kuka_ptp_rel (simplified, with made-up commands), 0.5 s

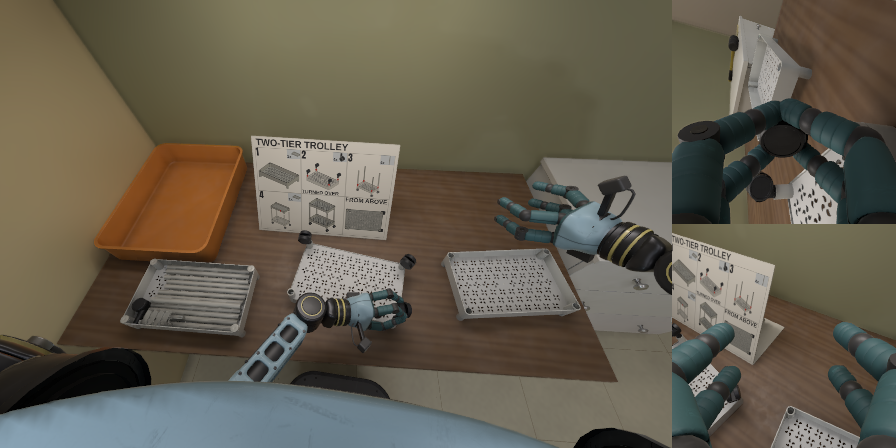R joints -21 38 27 129 79 -55 59, 471 -288 364, 75 52 -41, 57 -82 0, 69, tips 19 -43 131, 19 43 131, -19 43 131, -19 -43 131. L joints -16 -1 -25 88 75 -48 -82, 324 -116 104, 23 -93 -28, -33 19 -92, 0, tips 21 3 126, 19 -6 127, -19 -14 130, -19 14 131. Torso joints 800. Base. Head 8 56. Camera 122 8 748, 55 8 -83, 14 -99 0

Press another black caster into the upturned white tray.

R: GRIP(69.4)
L: PTP_REL {A1 3.47, A2 -3.18, A3 6.37, A4 -14.84, A5 18.29, A6 -11.43, A7 -21.05}
